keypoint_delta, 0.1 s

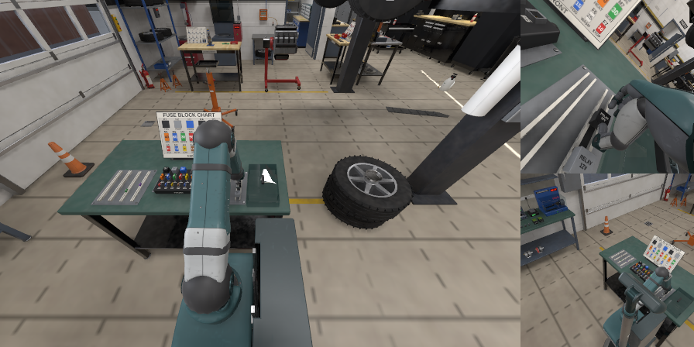R -126 775 658, 0 100 0, 1 0 100, 21, tips 17 22 107, 17 72 107, 6 44 74. Base. Head -90 47. Camera 817, 0 73 69, 100 0 0

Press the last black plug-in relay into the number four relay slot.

R500507499500500500500500500t500500500i500500500m500500500 B500500500
